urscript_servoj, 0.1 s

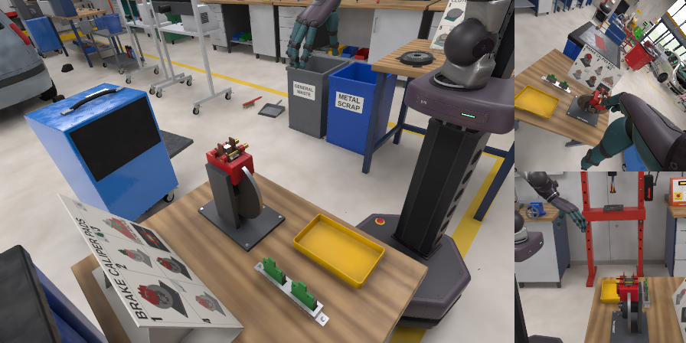R joints 35 0 0 109 30 43 -51, 443 -170 1237, 0 0 -100, 100 0 0, 96, tips 15 -12 123, 21 106 124, 4 106 125, -13 107 122, -28 104 102. Torso joints 792. Base. Camera 967 330 1450, -42 -67 -61, -80 59 -10
servoj([0.6038, 0.0026, 0.0033, 1.9025, 0.5205, 0.7508, -0.8969])
rq_move(0)
set_thumb([0.015, -0.012, 0.123])
set_index([0.021, 0.106, 0.124])
set_middle([0.004, 0.106, 0.125])
set_ring([-0.013, 0.107, 0.122])
set_little([-0.028, 0.104, 0.102])
set_torso([0.792])
set_base([0.000, 0.000, 0.0000])

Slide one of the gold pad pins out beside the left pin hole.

servoj([0.6035, 0.0061, 0.0036, 1.8994, 0.5197, 0.7511, -0.8961])
set_base([0.032, -0.014, -0.0006])
